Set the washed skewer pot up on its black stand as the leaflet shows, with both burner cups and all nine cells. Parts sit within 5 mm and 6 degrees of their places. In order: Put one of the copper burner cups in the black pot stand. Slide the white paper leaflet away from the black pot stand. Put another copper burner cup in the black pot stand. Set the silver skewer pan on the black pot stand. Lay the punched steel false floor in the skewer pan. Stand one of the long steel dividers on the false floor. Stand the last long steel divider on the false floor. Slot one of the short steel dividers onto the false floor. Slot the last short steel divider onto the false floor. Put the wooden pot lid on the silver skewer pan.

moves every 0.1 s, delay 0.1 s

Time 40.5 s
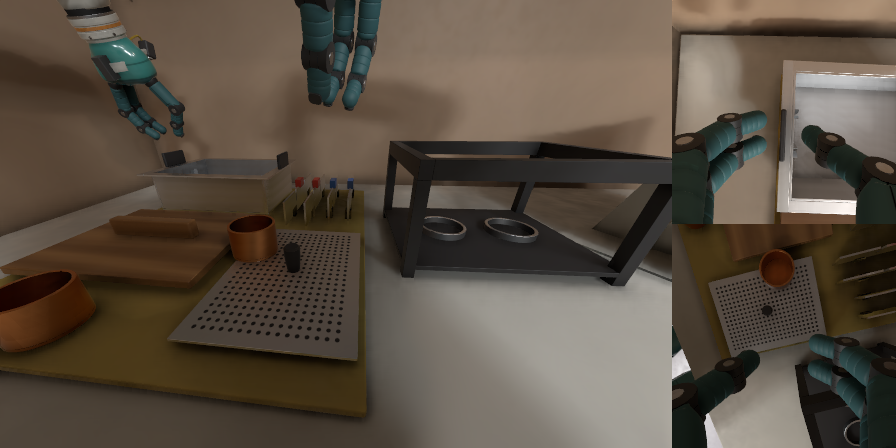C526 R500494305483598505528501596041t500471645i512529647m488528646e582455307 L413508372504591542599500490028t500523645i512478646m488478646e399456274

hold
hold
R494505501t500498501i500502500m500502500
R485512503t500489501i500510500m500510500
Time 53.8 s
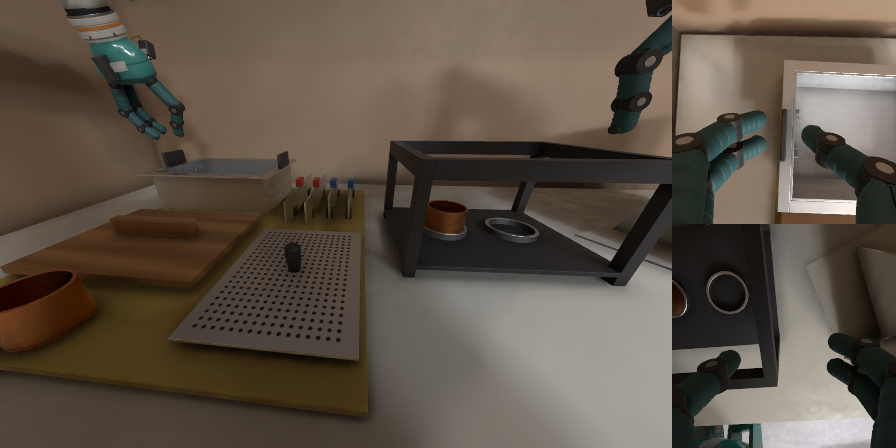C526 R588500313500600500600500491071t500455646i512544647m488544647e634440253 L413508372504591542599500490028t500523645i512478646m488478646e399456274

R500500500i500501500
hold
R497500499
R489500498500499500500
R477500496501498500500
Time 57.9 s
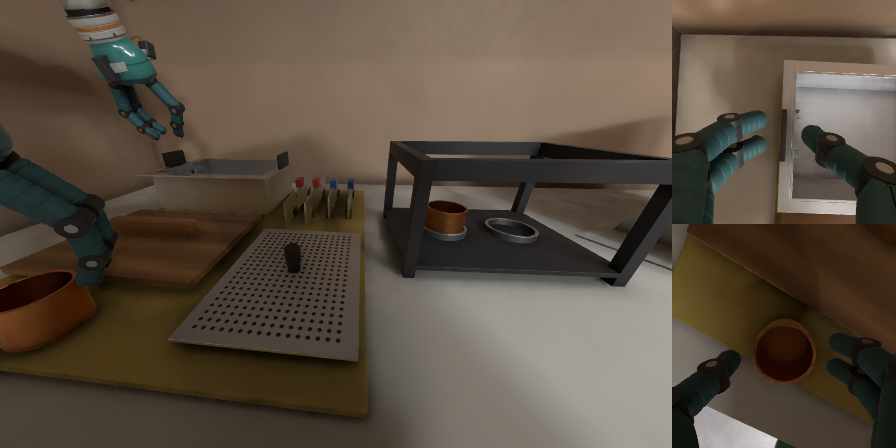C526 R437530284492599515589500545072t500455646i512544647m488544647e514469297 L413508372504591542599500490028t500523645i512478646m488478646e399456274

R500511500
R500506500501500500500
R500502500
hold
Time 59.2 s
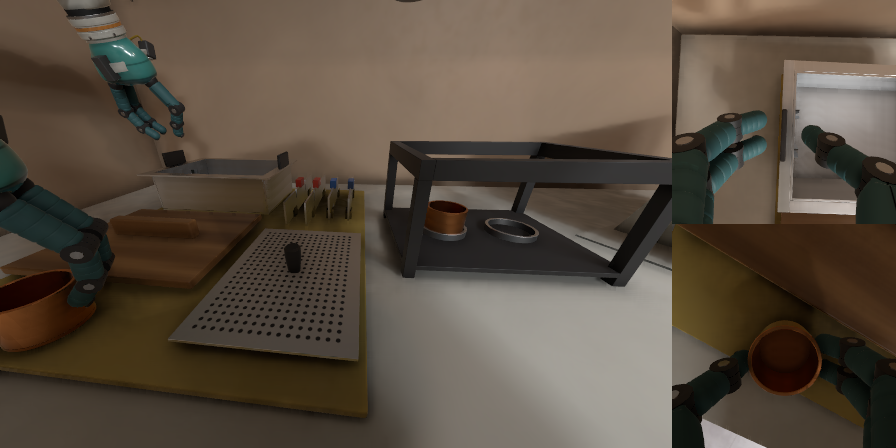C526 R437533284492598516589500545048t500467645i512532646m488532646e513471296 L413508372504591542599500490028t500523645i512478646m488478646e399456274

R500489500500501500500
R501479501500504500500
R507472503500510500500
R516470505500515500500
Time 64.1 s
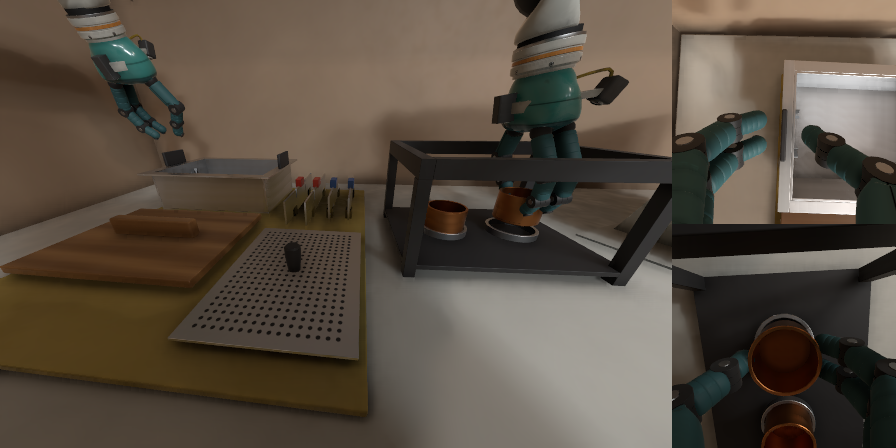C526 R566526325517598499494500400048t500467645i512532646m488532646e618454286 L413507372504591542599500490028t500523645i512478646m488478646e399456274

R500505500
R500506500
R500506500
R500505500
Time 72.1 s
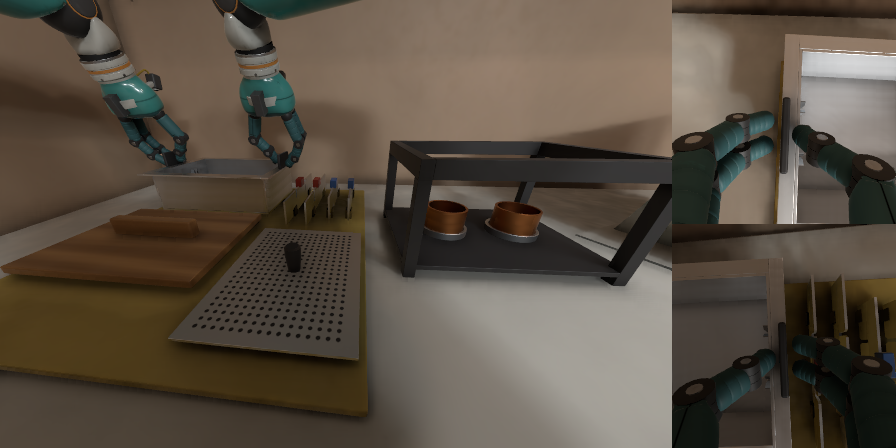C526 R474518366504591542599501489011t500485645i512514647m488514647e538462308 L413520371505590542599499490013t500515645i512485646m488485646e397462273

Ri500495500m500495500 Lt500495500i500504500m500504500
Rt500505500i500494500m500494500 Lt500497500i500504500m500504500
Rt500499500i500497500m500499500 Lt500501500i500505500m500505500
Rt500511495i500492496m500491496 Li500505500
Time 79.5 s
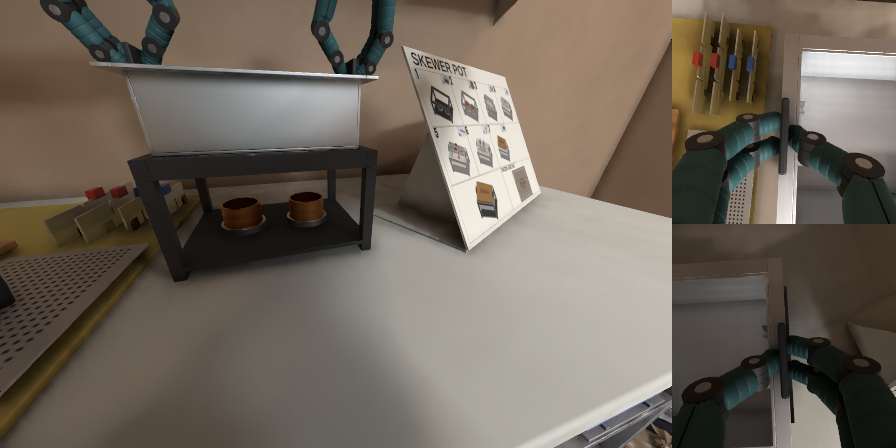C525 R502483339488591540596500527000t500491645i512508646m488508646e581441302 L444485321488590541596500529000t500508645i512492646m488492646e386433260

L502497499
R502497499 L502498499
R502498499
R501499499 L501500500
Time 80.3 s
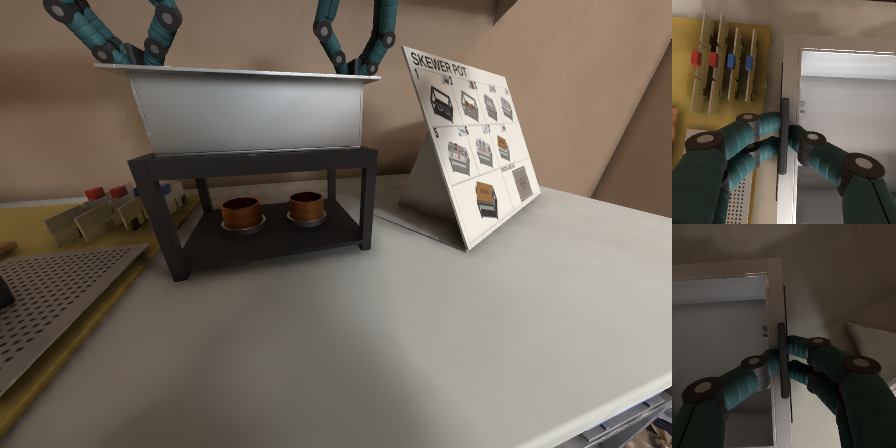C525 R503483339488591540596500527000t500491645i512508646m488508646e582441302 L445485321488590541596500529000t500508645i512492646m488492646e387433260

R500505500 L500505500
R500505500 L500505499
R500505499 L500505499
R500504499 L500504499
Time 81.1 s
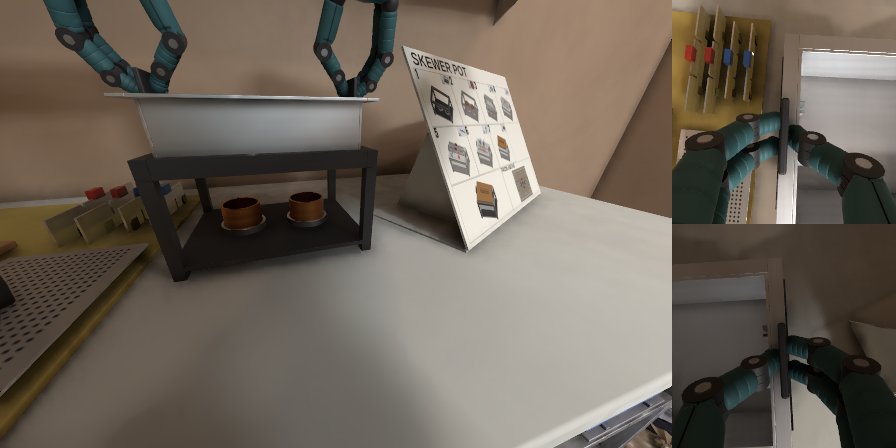C525 R503488339488591540596500527000t500491645i512508646m488508646e582444303 L444490321488590541596500529000t500508645i512492646m488492646e386436261

R500504499 L500504499
R500504499 L500504500
R500505500 L500505500
R500505500 L500505500
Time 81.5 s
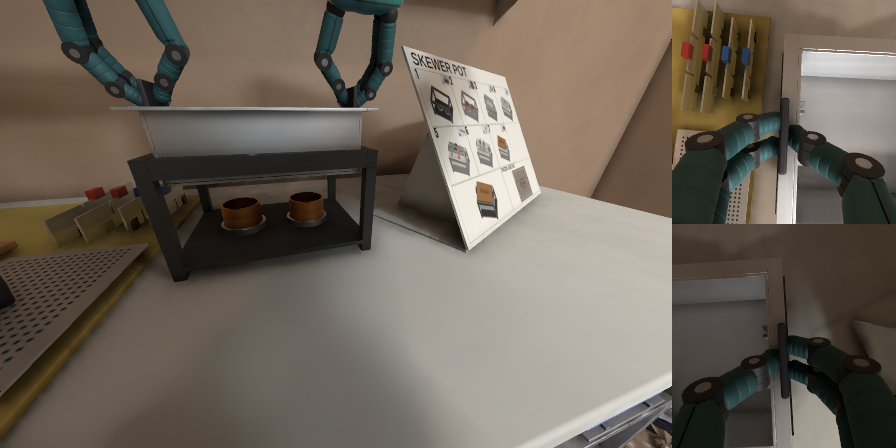C525 R503490339489591540596500527000t500491645i512508646m488508646e583445303 L444493321488590541596500529000t500508645i512492646m488492646e386437261

R500504499 L500504499
R500504499 L501505499
R500505500 L501505499
R500505500 L500505500
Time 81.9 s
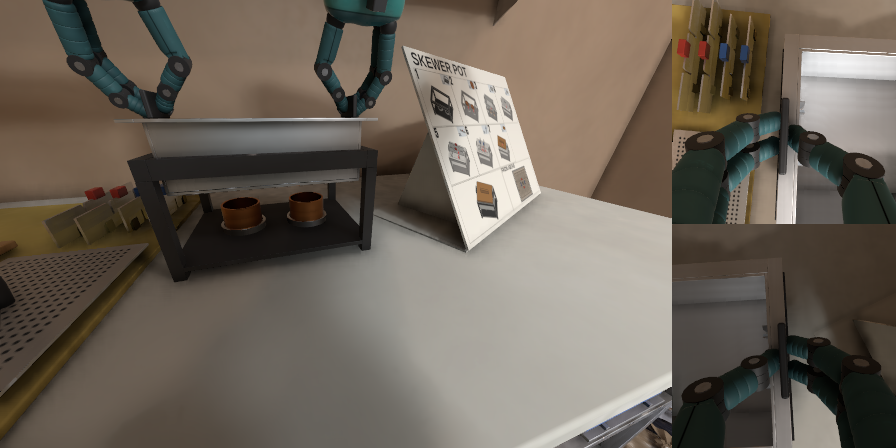C525 R503493339489591540596500527000t500491645i512508646m488508646e583446303 L445495321488590541596500529000t500508645i512492646m488492646e386438262

R500505499 L500504500
R500504499 L500504500
R500504499 L500505499
R500504499 L500505499
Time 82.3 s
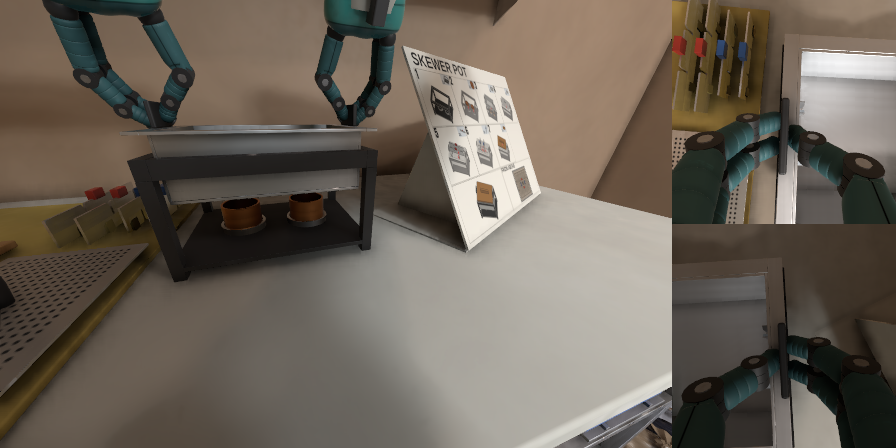C525 R503496339489591540596500527000t500491645i512508646m488508646e583447303 L445498321488590541596500529000t500508645i512492646m488492646e386439262

R500505500 L500505500
R500505500 L500505500
R500505500 L500505500
R500504499 L501504499
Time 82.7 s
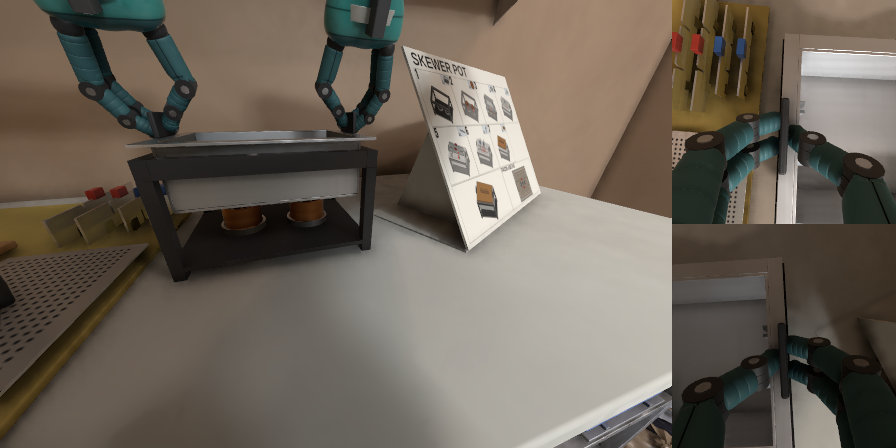C525 R503498339489591540596500527000t500491645i512508646m488508646e583449303 L444500321488591541596500529000t500508645i512492646m488492646e386441262

R500504499 L501504499
R500504499 L500505500
R500504500 L500504500
hold
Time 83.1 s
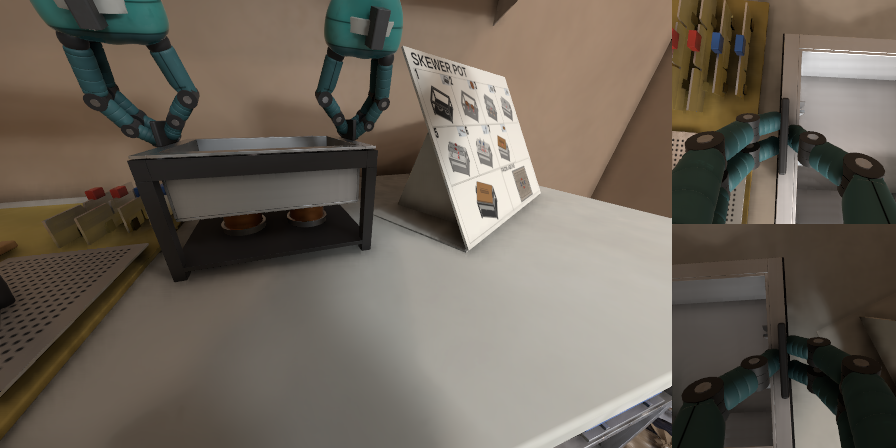C525 R503500339489591540596500527000t500491645i512508646m488508646e583450303 L444503321488590541596500529000t500508645i512492646m488492646e386442263

R500498500 L500499500
hold
hold
hold
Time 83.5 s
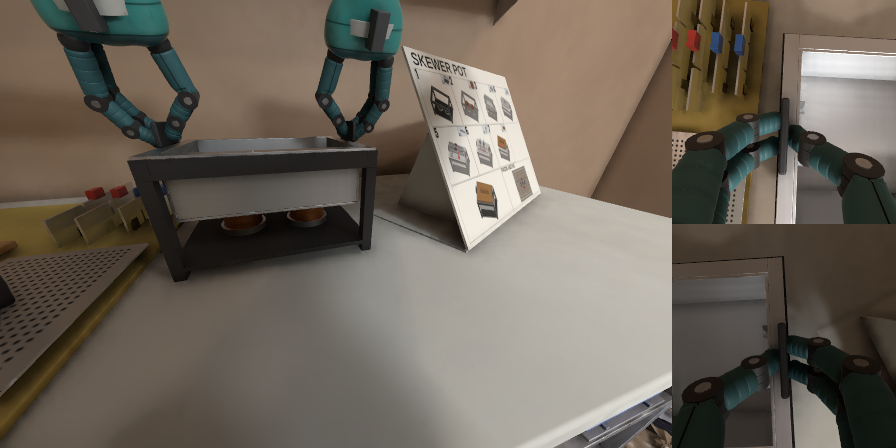C525 R503501339489591540596500527000t500491645i512508646m488508646e583450304 L444503321488590541596500529000t500508645i512492646m488492646e386442263

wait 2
R500500500t500514493i500489495m500487494 L500500500t500486494i500512495m500512495
Rt500501500i500499500m500499500 Lt500501500i500501500m500501500
Rt500498500i500501500m500501500 Lt500501500i500499500m500499500
Rt500497500i500503500m500503500 Lt500502500i500497500m500497500
Rt500497499i500503499m500503499 Lt500503499i500496499m500496499
Rt500492500i500508500m500509500 Lt500508500i500492500m500492500
Rt500491500i500509500m500510500 Lt500510500i500491500m500491500
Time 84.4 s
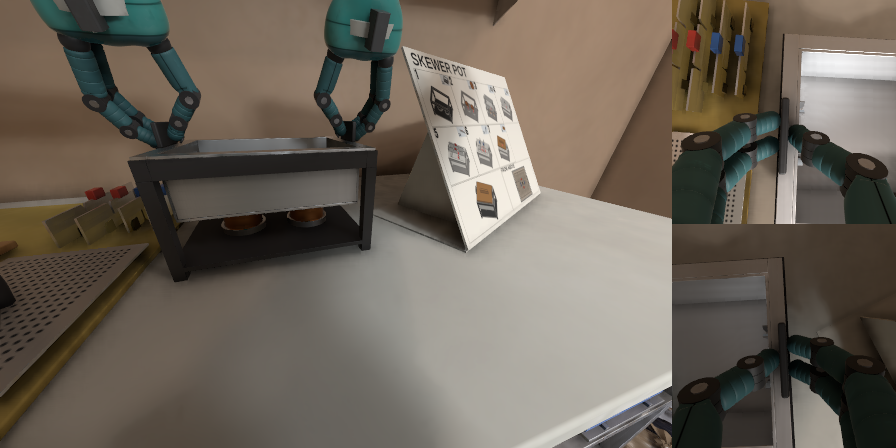C525 R503501339488591540596500527006t500488645i512511646m488511647e583450304 L444503321488590541596500529006t500511645i512489646m488489646e386442263

Rm500508500 Li500493501
Lt500504500
Rm500501500
R500495500 L500494499
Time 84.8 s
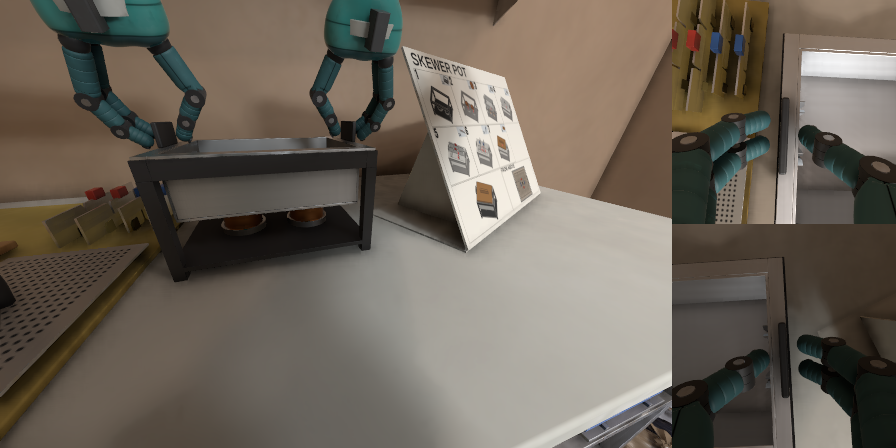C525 R503501339488591540596500527023t500479645i512519646m488520647e583450304 L444503321488590541596500529023t500521645i512481647m488480646e386442263

R500488500 L500484499
R498480497499500500500 L500476499499496500500t500504500i500496500m500496500
R493474492498501500500 L498473497497490499500
R486476484497501499500t500492500i500508500m500508500 L494480489496486498500
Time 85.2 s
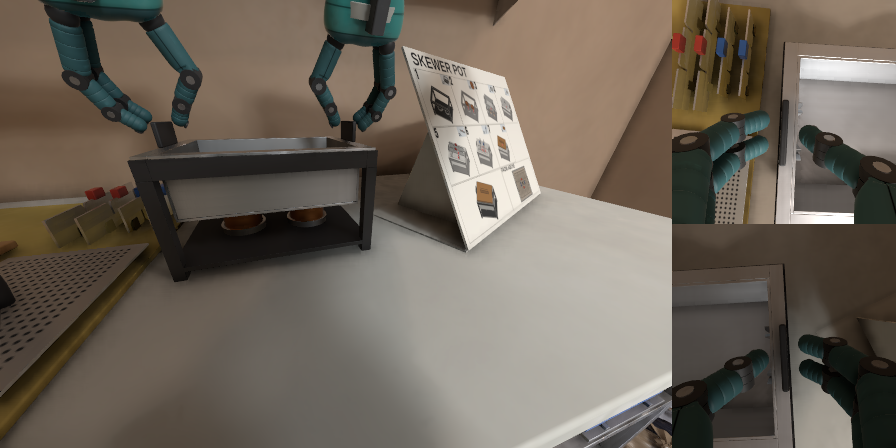C525 R502496339488591540596500527024t500479645i512520646m488520647e583448303 L444497321487591540595500531025t500521645i512480647m488479646e386439262

R478485474497501499500 L486495478496483498500i500498500
R475492467497501499500 L481507473496483498500
R476497464497501499500 L482511475496484498500
R485499463497502499500 L485513478496483498500
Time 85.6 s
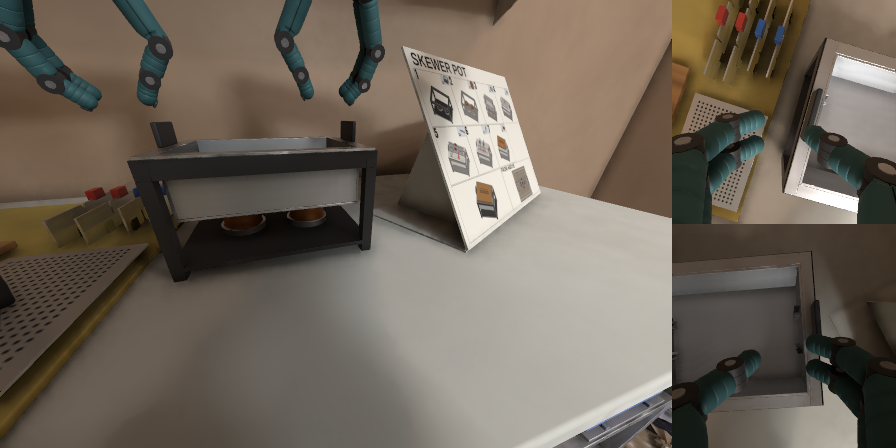C525 R494489328490593536597501526038t500472645i512526647m488527647e574443305 L439493313481593531585499552032t500525645i512476647m488476646e384437259

R500500463496502499500i500501500 L488515480496482497500
R515499466495502499500 L488516480496482497500e492502491
R527499471495502499500e522494494 L486518480497483497500
R535499475495502499500e529495491 L485519479497482496500
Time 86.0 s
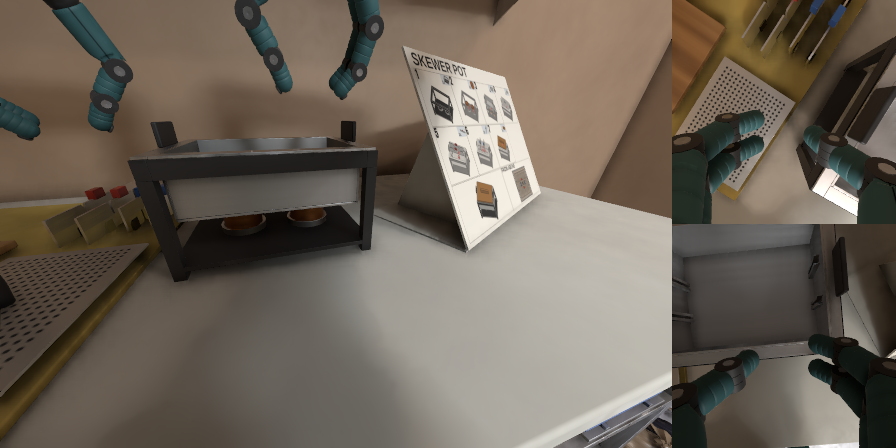C525 R493488312492595531597500523040t500471645i512528647m488528647e571441305 L433500303478595520569500573032t500525645i512476647m488476646e380438255

R539499480495502498500e533497489 L485521477497482496500
R540499485495502498500e537499487 L485520478497483496500
R540500487495502499500e539500484 L485522478497483496500
R536500490496501499500e536498482 L487523480498484496500
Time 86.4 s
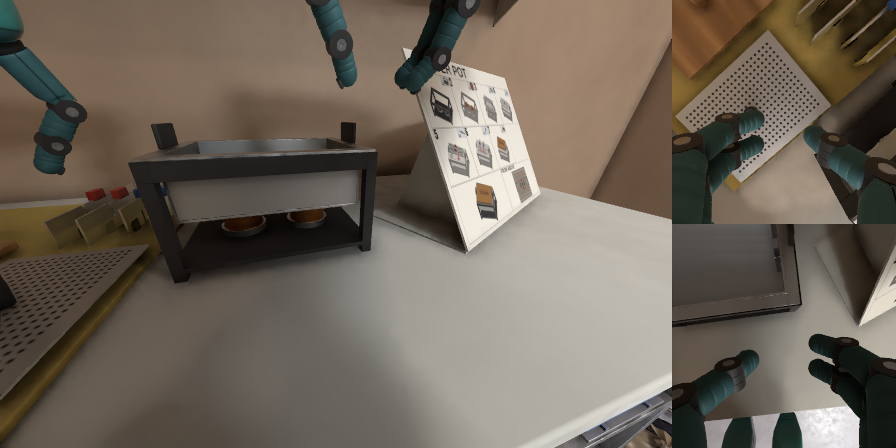C525 R509488303495597525598500520040t500471645i512528647m488528647e586440300 L426509293480597511547500588032t500525645i512476647m488476646e375442249

R530499492497501499500e528499484 L489525484499486496500
R522500495497501499500e522500487 L492526489499491497500
R513500497e513500492 L496523495499496499500
R507500499 L499516499
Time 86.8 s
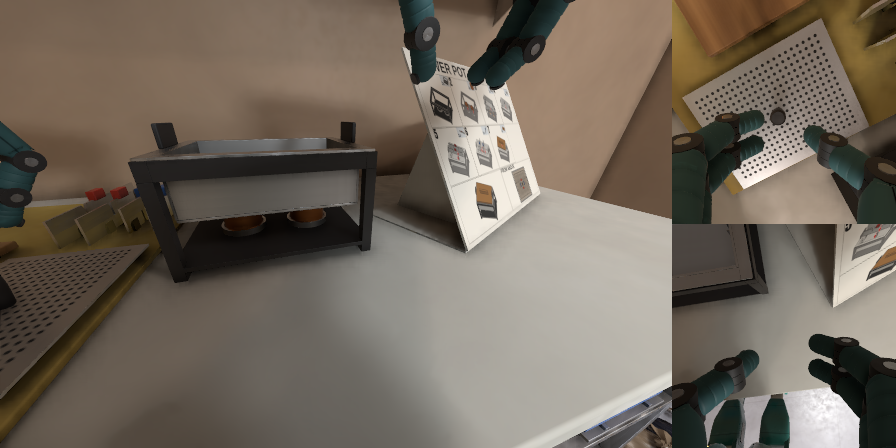C525 R522488299496598521598501518040t500471645i512528647m488528647e599440293 L422519286484599505528500596032t500525645i512476647m488476646e370445243

hold
hold
hold
L499505500
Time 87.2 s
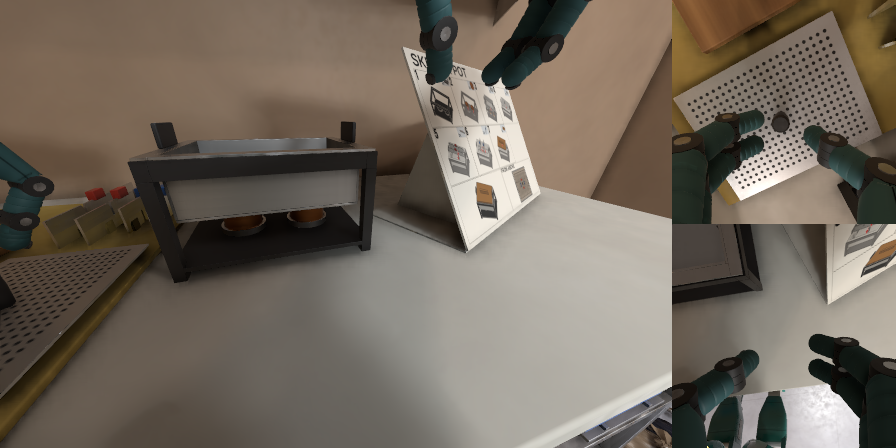C525 R524488299496598520598500518040t500471645i512528647m488528647e601440292 L421523286484599504527500596032t500525645i512476647m488476646e370447244

L499511500
L499515500
L500515500
L500513500501500500500
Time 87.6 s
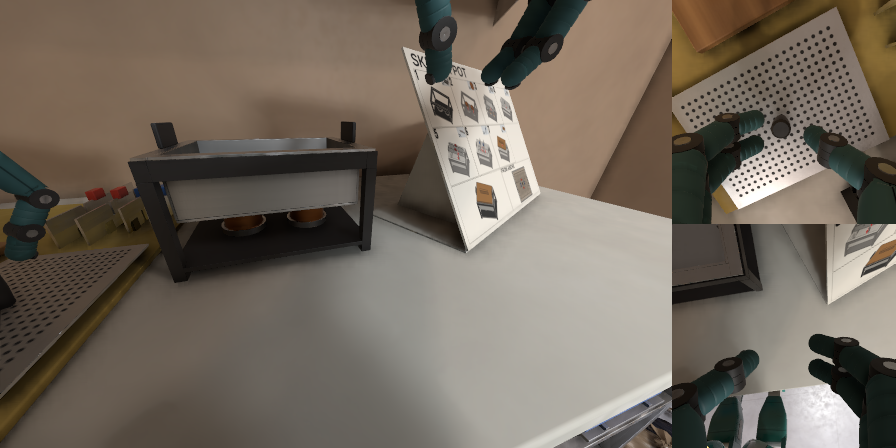C525 R524488299496598520598500518040t500471645i512528647m488528647e601440292 L421527286483599504528500596032t500525645i512476647m488476646e370449244

L500510500
L499506500
hold
L500500500
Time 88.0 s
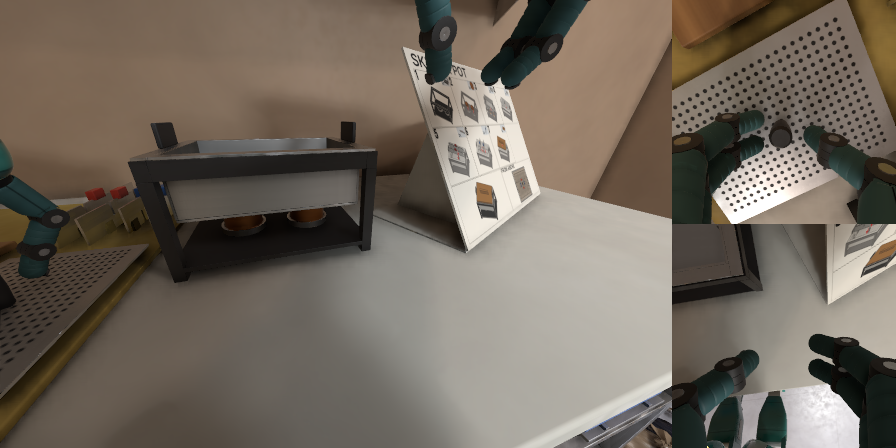C525 R524488299496598520598500518040t500471645i512528647m488528647e601440292 L421532286483598505528500596032t500525645i512476647m488476646e370451245

Lt500496500i500505500m500504500
Lt500495500
Li500505500m500504500
Lt500495500i500506500m500504500
Lt500495500i500505500m500504500
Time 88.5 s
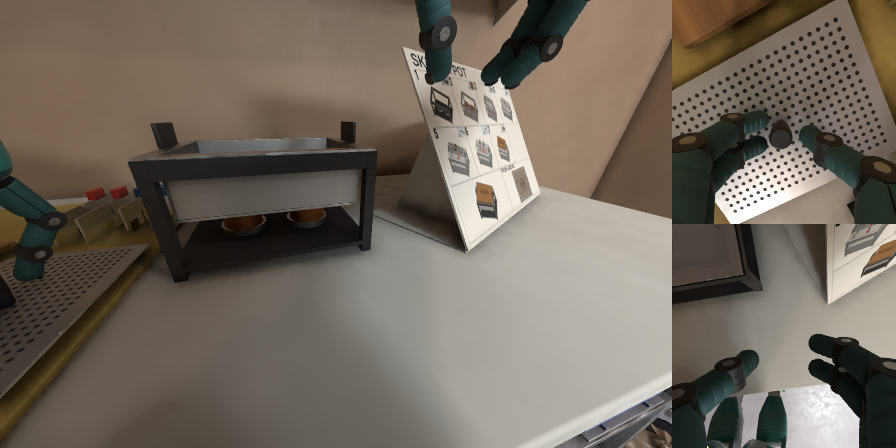C525 R524488299496598520598500518040t500471645i512528647m488528647e601440292 L421532286483598505528500596024t500521645i512480647m488479646e370451245

Lt500495500i500505500m500504500
Lt500495500i500506500m500504500
Lt500495500i500506500m500504500
Lt500495500i500506499m500504500
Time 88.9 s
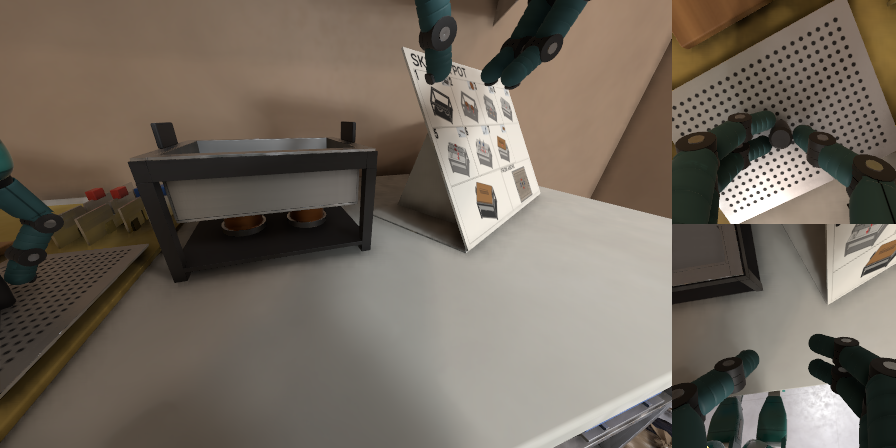C525 R524488299496598520598500518040t500471645i512528647m488528647e601440292 L421532286483598505528500596014t500515645i512486647m488484646e370451245

Lt500501500i500500499m500504500
Lm500505500
Lt500494498i500506498m500503499
Lt500485494i500512496m500507497
Lt500482492i500514495m500509495
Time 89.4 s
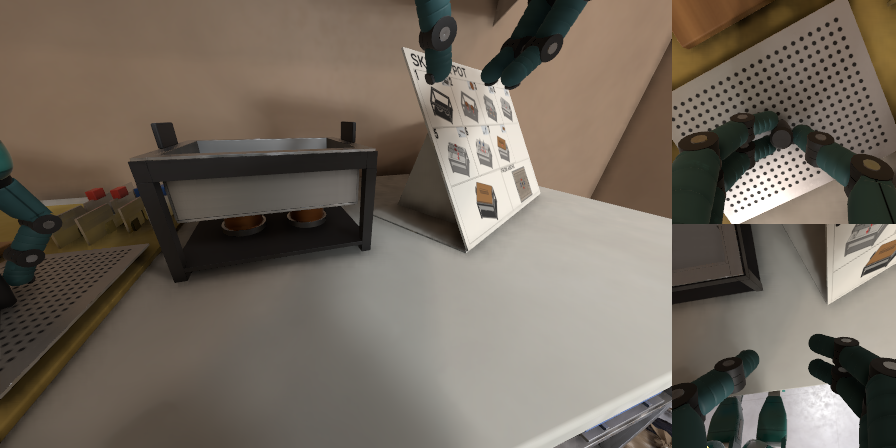C525 R524488299496598520598500518040t500471645i512528647m488528647e601440292 L421532286483598505528500596009t500514646i512488647m488487647e370451245

L500499500t500484493
L500491500m500510496
L500480500
R500500499 L500466500
L500455499t500485493i500514495m500511496
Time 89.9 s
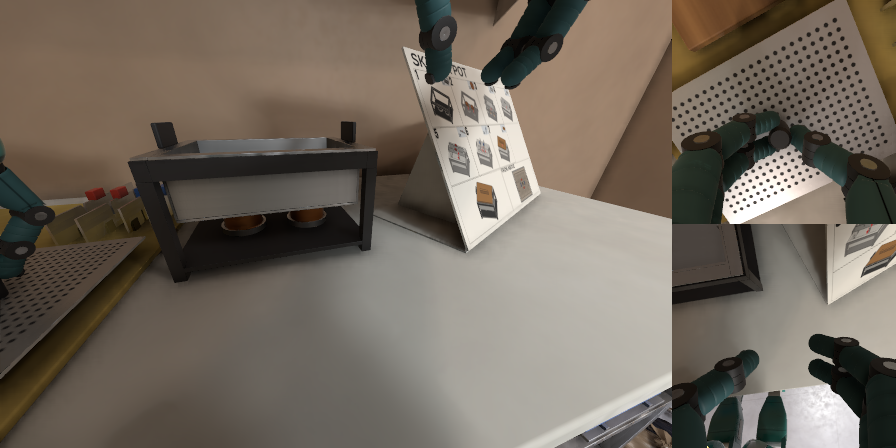C525 R524488299496598520598500518040t500471645i512528647m488528647e601440292 L421528286483598505527500596007t500512645i512489647m488487646e370449244

L500449499t500483492i500515494m500513495
L501448500t500481490i500517493m500514494e503477492
L501448500t500480489i500517492m500515493
L500448500
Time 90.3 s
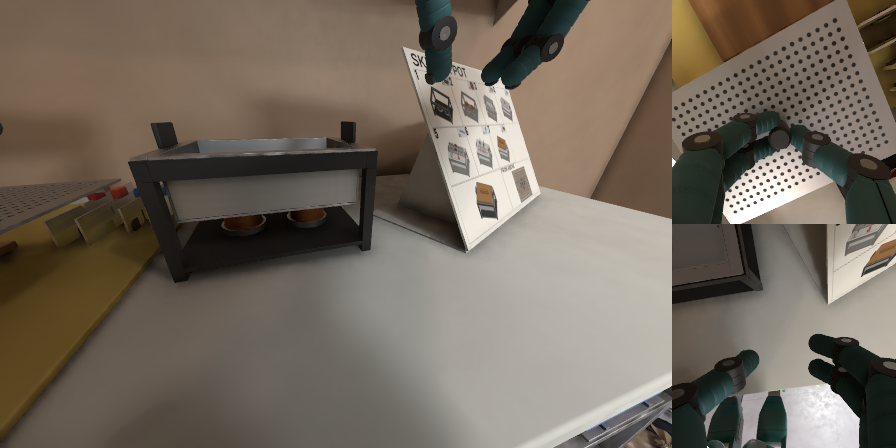C525 R524488299496598520598500518040t500471645i512528647m488528647e600440292 L421507286483598505528499596007t500512645i512489647m488488646e370441240

L500453500500501500500t500480490
L503461502500504501500
L510477509500510501500
L518491516500515501500
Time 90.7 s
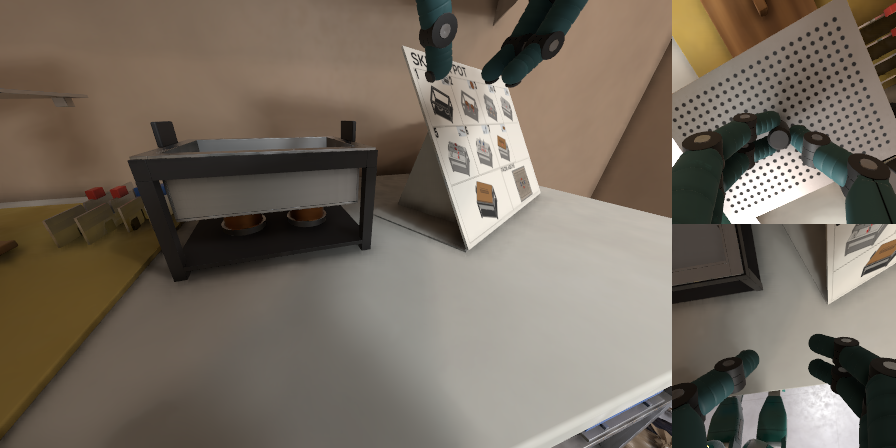C525 R524488299496598520598500518040t500471645i512528647m488528647e600440292 L421486286483598506530499595006t500511645i512489647m488488646e371434238

L522499519500518501500e514496523
L523500519500518501500
L522500519501518501500
R500500500 L522500519501518501500
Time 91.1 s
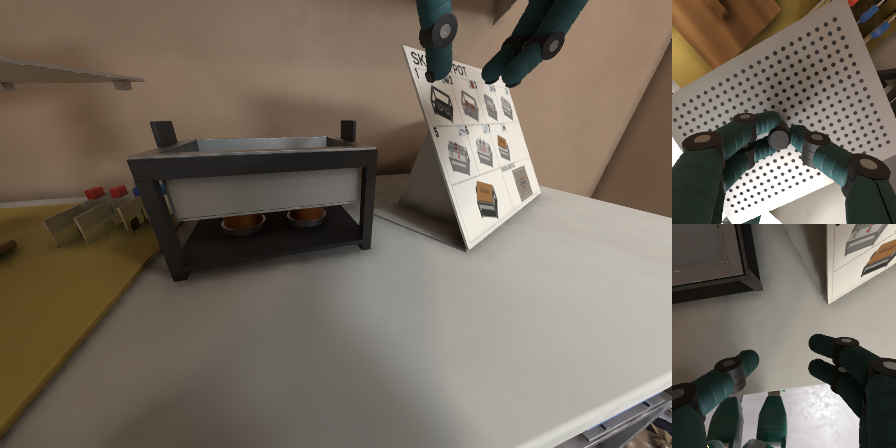C525 R524488299496598520598500518040t500471645i512528647m488528647e600440292 L430484293484598510553500585006t500511645i512489647m488488646e377432247

L522499519501518501500
L522499519501518501500
L522500518501518501500
L522500519501518500500
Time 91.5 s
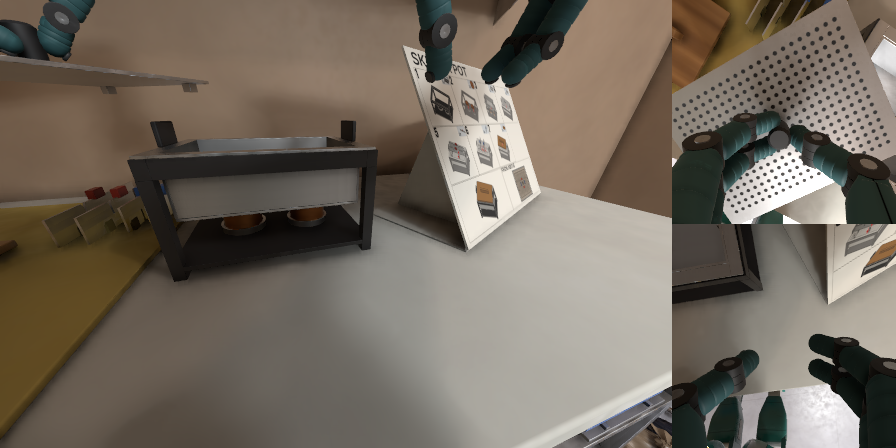C525 R524488299496598520598500518040t500471645i512528647m488528647e600440292 L440484302486598515574500567006t500511645i512489647m488488646e383433256

L522499519501518500500
L522499519502518500500
L522499519502518500500e515499513
L522499519501518501500
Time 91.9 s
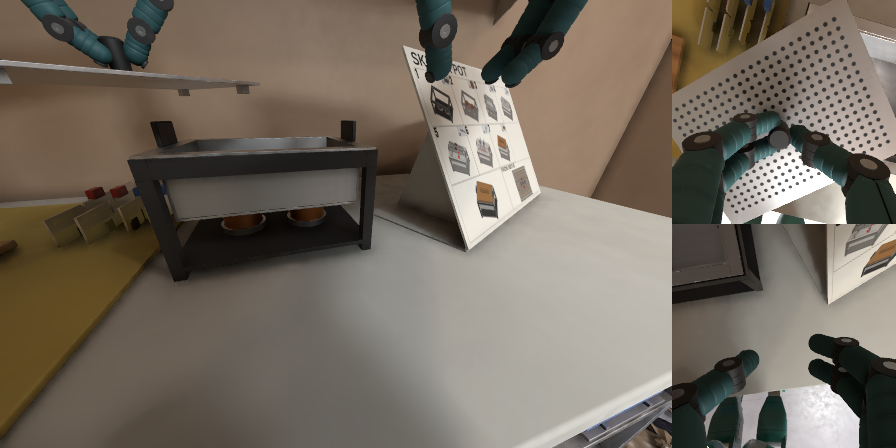C525 R524488299496598520598500518040t500471645i512528647m488528647e600440292 L450484310490598520589500545006t500511645i512489647m488488646e390435264

L522499519501518501500
L522500519501519500500
L521499519502518500500
L521499519502518500500
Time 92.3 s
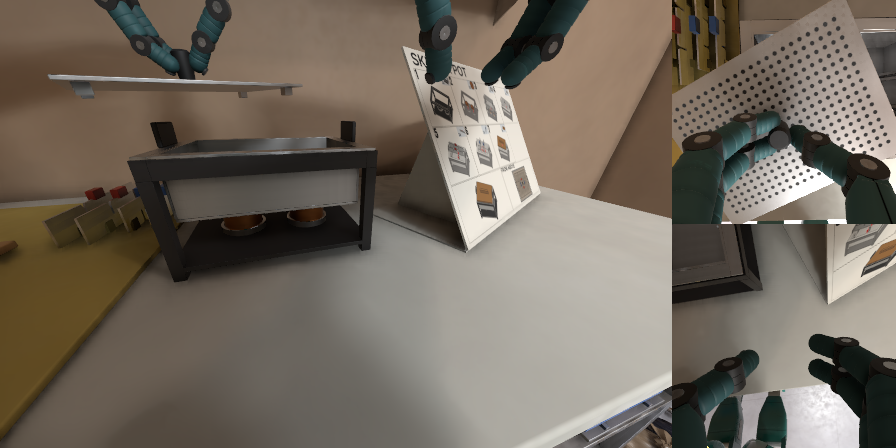C525 R524488299496598520598500518040t500471645i512528647m488528647e600440292 L459485319496597523598500518006t500511645i512489647m488488646e397435270

L522499519501518500500
L522500518501518500500
L519504516502517499500
L515509513502515499500
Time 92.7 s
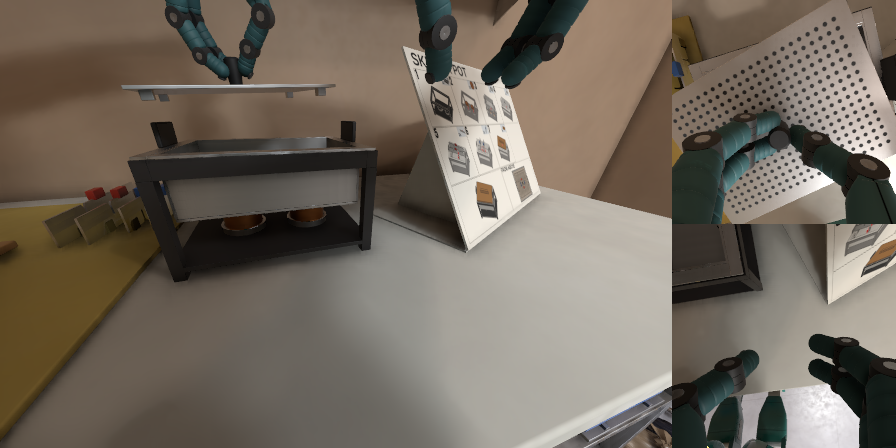C525 R524488299496598520598500518040t500471645i512528647m488528647e600440292 L469485327502597524600500491006t500511645i512489647m488488646e404438275

L509516509501509500500
L506521505
L503521503
L501516501
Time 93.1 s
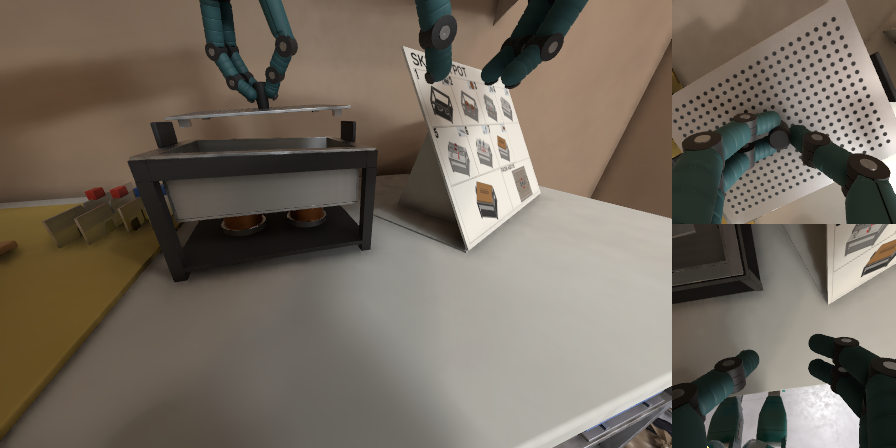C525 R524488299496598520598500518040t500471645i512528647m488528647e600440292 L474491332506597525597500477006t500511645i512489647m488488646e407442278

L500508500
L500503499
hold
hold
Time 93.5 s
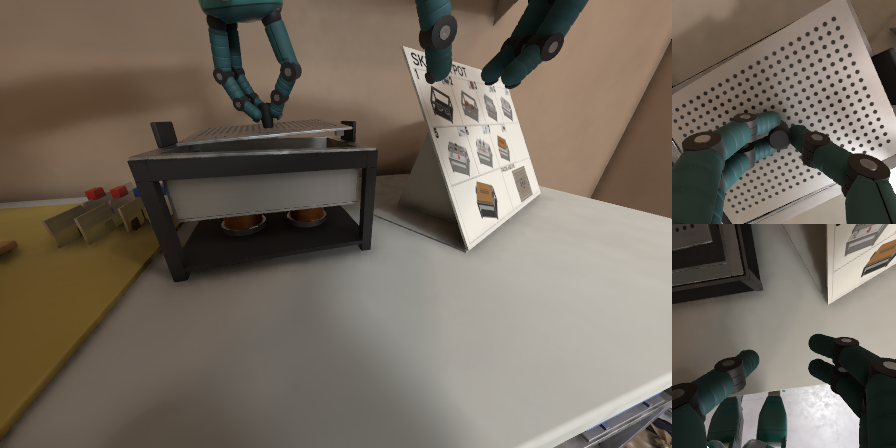C525 R524488299496598520598500518040t500471645i512528647m488528647e601440292 L474496332506596525597500477006t500511645i512489647m488488646e407445278

hold
L500499499499500501500
L500501498497501502500
L500503496495501503500
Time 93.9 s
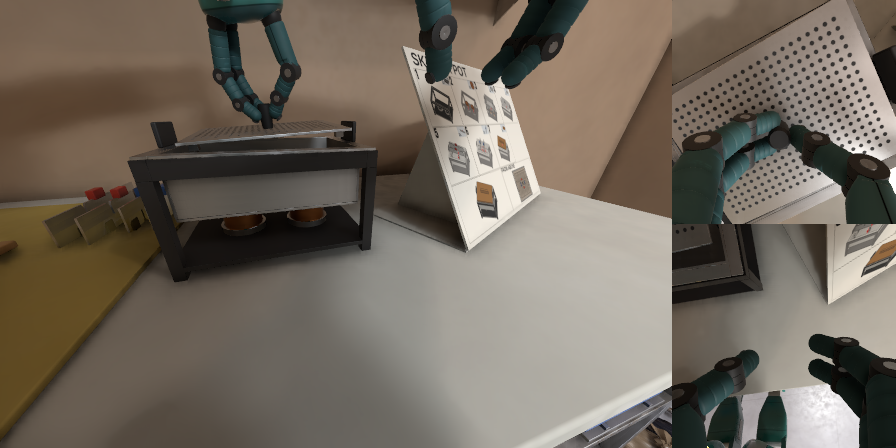C525 R524488299496598520598500518040t500471645i512528647m488528647e601440292 L474496332505597524597501477006t500511645i512489647m488488646e407444278

L499503496495501504500
L500503498496501503500
L500504499
L500505500
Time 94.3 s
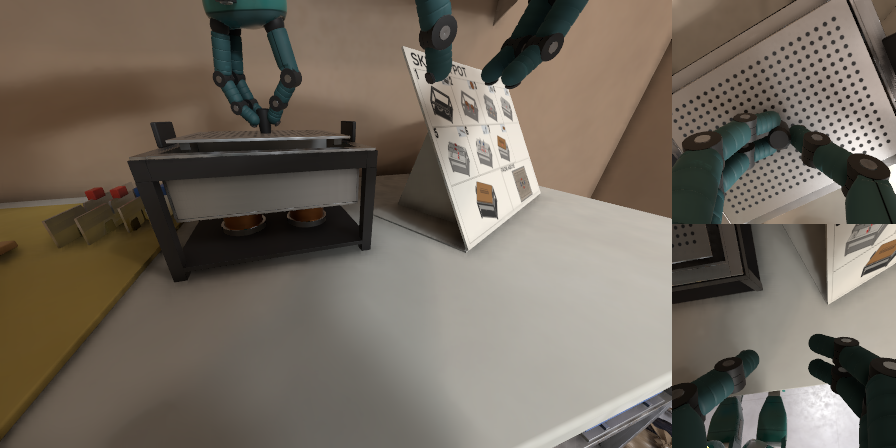C525 R524488299496598520598500518040t500471645i512528647m488528647e600440292 L474498330501598518597503475006t500511645i512489647m488488646e410445280

L500506500
L500506499
L500505499
L500504500
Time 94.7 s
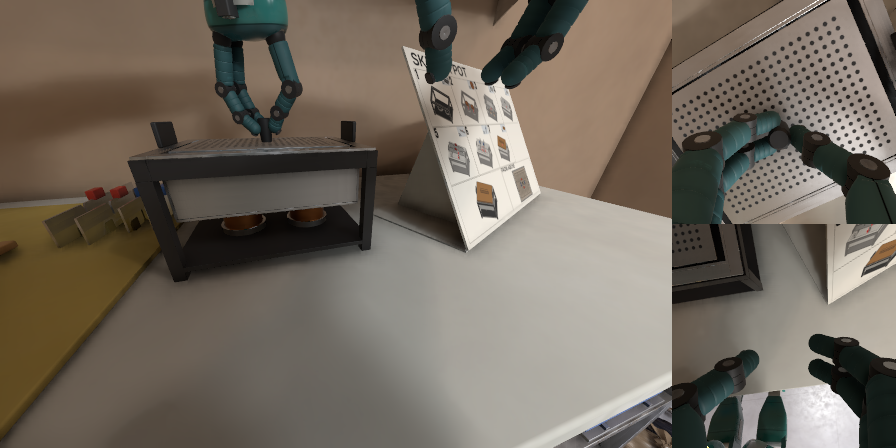C525 R524488299496598520598500518040t500471645i512528647m488528647e600440292 L474501330501598518597503475006t500511645i512489647m488488646e410446280

L500505500
L500505500
L500505500
L500505500t500481491i500517492m500516493
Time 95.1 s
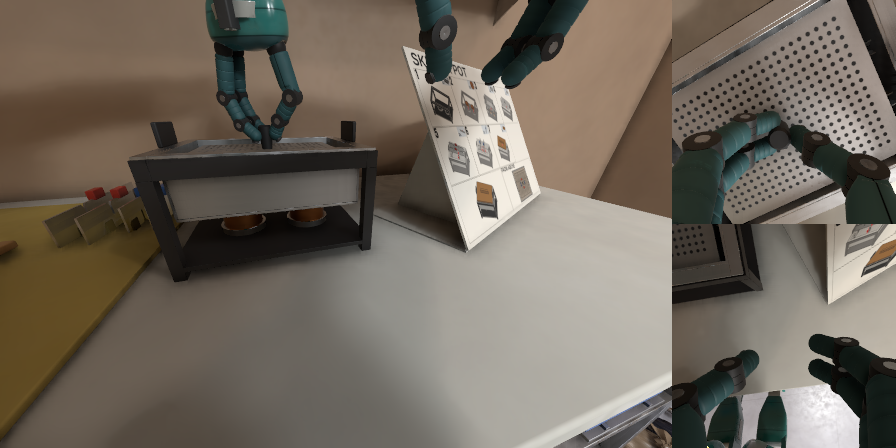C525 R524488299496598520598500518040t500471645i512528647m488528647e600440292 L474503330501598518597503475006t500511645i512489647m488488646e410447280

L500505500
L500505500
L500505500
L500505499
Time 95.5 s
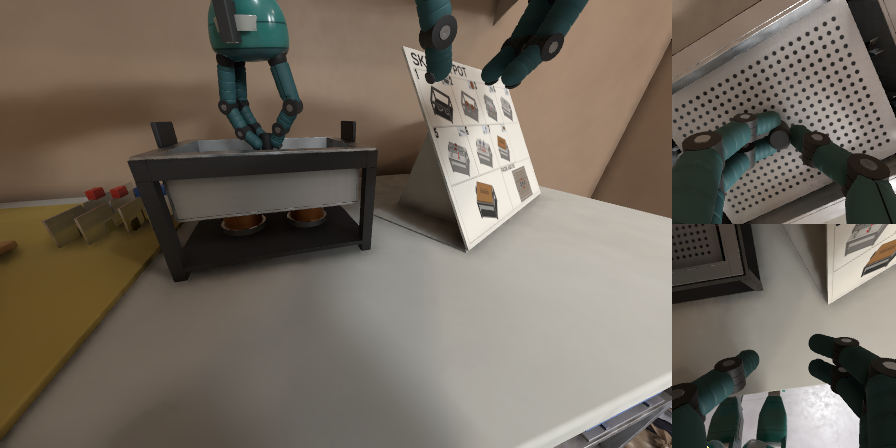C525 R524488299496598520598500518040t500471645i512528647m488528647e600440292 L474506330501598518597503475006t500512645i512489647m488488646e410448280

L500505499
L500505500
L500505500e500499500
L500505500
